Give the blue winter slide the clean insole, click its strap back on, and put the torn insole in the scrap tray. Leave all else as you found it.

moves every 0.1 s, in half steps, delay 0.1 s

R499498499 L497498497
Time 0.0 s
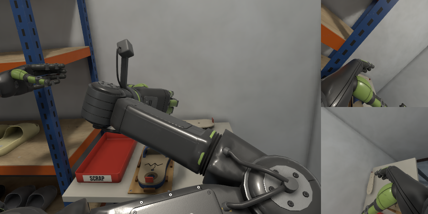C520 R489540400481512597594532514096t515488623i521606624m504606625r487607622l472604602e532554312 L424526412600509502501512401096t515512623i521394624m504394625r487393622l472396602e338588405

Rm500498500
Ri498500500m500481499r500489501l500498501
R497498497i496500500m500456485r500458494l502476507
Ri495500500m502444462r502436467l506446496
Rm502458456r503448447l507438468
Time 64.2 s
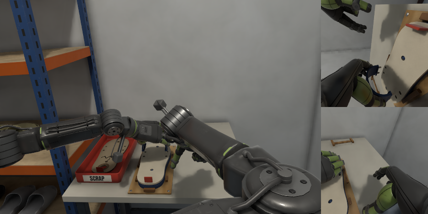C520 R512598408473592529582506557085t515497624i523596625m506597625r490540566l479539560e533554308 L486603446506569572400500508083t514502624i520403626m503405626r488409622l473408608e389568389

hold
hold
L499504501500502500500
L497512506e506498497
L496518507499504501500e508498497
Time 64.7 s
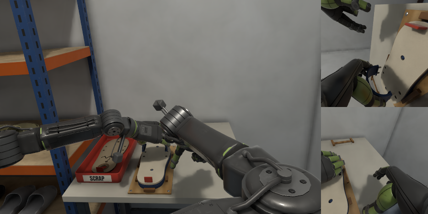C520 R512598408473592529582506557085t515497624i523596625m506597625r490540566l479539560e532554308 L486604447506569572400500509083t514502624i520403626m503405626r488409622l473408608e389568388

L495518509499504501500e508500497
L497522503
L497518500
L497520497
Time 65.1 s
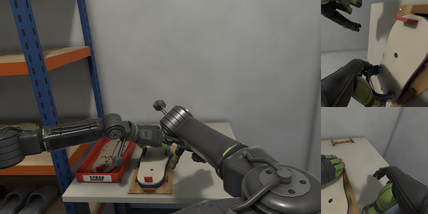C520 R512598408473592529582506557085t515497624i523596625m506597625r490540566l479539560e532554308 L486608448507570571401499511083t513502624i520403626m504405626r488409622l473408608e390568388

L496520499
L496526499
L497536500
R499500501 L496542502497500503500
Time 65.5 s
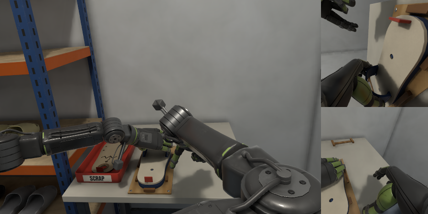C520 R511598408473592529582506557085t515497624i523596625m506597625r490540566l479539560e532554308 L486611448508569572401500511083t511502624i518403625m502405626r488409622l473408608e390570388

L494548503t509433483i502537498m502519498
L494546503
L496542504
L496528504r500509500
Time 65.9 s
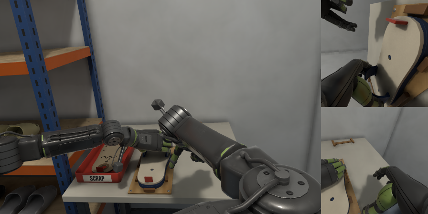C520 R511598407473592529582506557085t515497624i523596625m506597625r490540566l479539560e532554308 L486612448509569572401502510083t508502624i517403625m501405625r487409621l473408608e391572387

L496512504
L497500503
L496490502t509433483r500499500
L496490502
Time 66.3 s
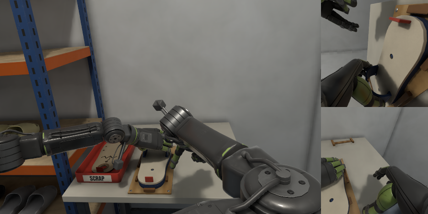C520 R512598408473592529582506557085t515497624i523596625m506597625r490540566l479539560e532554308 L486611448508570571401500511083t513502624i519403625m503405625r487412622l473408608e391571388

L496490499
Lt504434483r500501500
L496492499r500503500
hold
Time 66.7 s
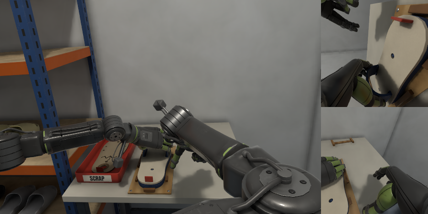C520 R512598408473592529582506557085t515497624i523596625m506597625r490540566l479539560e532554308 L486610448507570571401499511083t513501624i521402625m504404625r487410622l473408608e391570388

Lr501500500
Lm500520498r501498500
hold
L496498499t504434483r500502500
L496500499t502448492i499529500m500515499r500504500
L496504499t500482501i500510501m500505500r500501500
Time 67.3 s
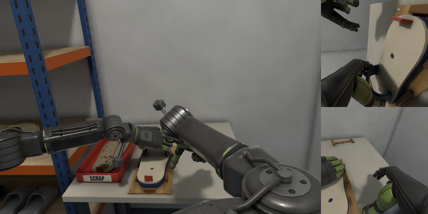C520 R512598408473592529582506557085t515497624i523596625m506597625r490540566l479539560e532554308 L486610448507570571401499511083t513501624i521402625m504404625r488410621l473408608e390570388

L496506499t500501500i500499500m500499500r500498500l500499500
Lt500503500i500497500m500497500r500496500l500497499
L496502499t500504500i500496500m500495500r500494500l500496498
Lt501507499i500494499m500492500r500489500l500490495
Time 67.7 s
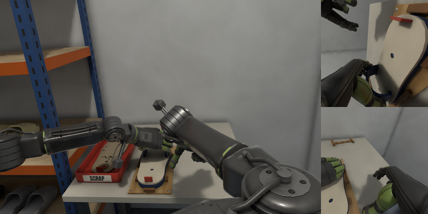C520 R512598408473592529582506557085t515497624i523596625m506597625r490540566l479539560e532554308 L486611449507570571401499511089t513505624i521399625m503402625r488408622l473406607e390570388

L497498497i500495499m500494500r500490500l500492496
L497488494m500497500r500491500l499492496
R498494496 L497476492t501501500
R500488492 L494462489i500502501r500498500
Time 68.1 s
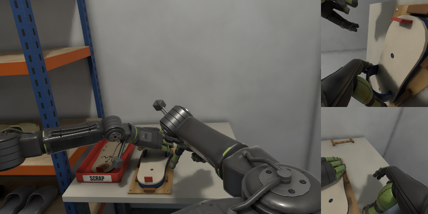C520 R512598408473592529582506557085t515497624i523596625m506597625r490540566l479539560e532554308 L486610448507570571401499511096t514511623i521393624m503395625r488396622l473398603e390570388

R504482487 L492452482i500503501e486472509
R507476481 L485444467
R509472478 L476444450
R508472477 L467444433
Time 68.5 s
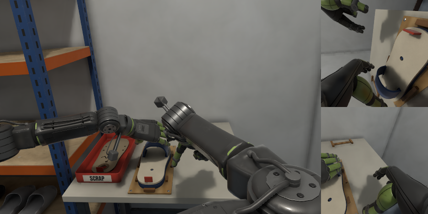C520 R513595405473592529582506557085t515497624i523596625m506597625r490540566l479539560e533553305 L484600443507570571401499511096t515511623i521396625m503395625r488395622l472397603e386565390

R508472477 L459442423
R507474481 L458444419499500499500
R507478484 L461446425e458470510
R501486490 L470460441
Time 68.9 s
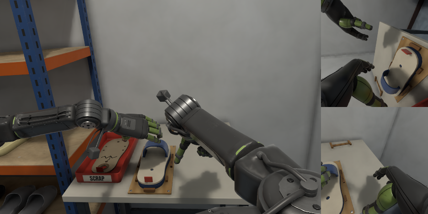C520 R515589401473592529582506557085t515497624i523596625m506597625r490540566l479539560e534552301 L476588427508570571401500511096t515511623i521396625m503395625r488395622l472397603e375560395

R500492494 L480474462
L490488482
L494494495
hold
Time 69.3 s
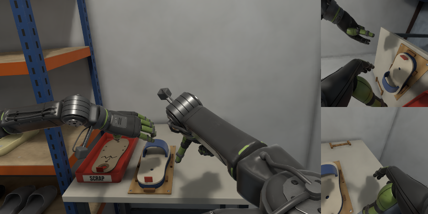C520 R516588400473592529582506557085t515497624i523596625m506597625r490540566l479539560e535551300 L472584420507570571401499511096t515511623i521396625m503395625r488395622l472397603e371556395

hold
hold
hold
hold
